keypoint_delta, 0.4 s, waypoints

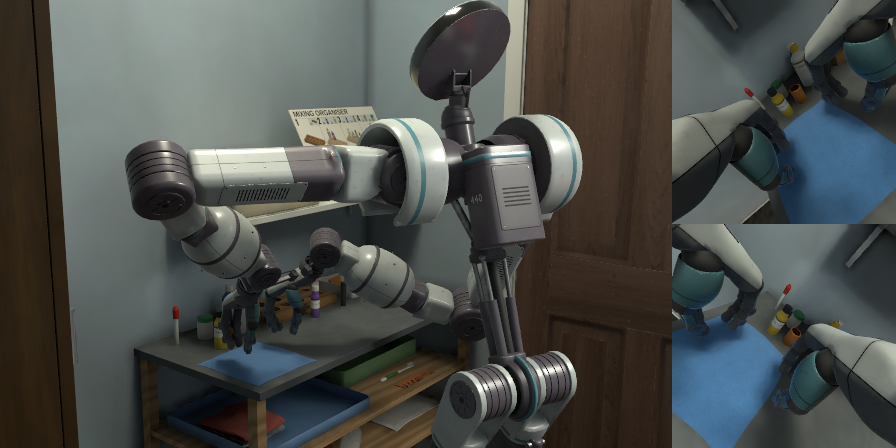R -137 650 1944, 1 100 0, -89 1 46, 31, tips 21 32 153, 30 84 155, 6 84 154. L -236 652 1821, 0 100 -1, 64 -1 -77, 31, tips 21 -32 153, 30 -84 154, 6 -84 154. Base. Camera 718, 0 19 98, 100 0 0

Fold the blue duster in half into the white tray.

R484505478500499500499499500t500500500i500500500m500501500 L484504479498500503503501496t500500500m500500500 B500500500
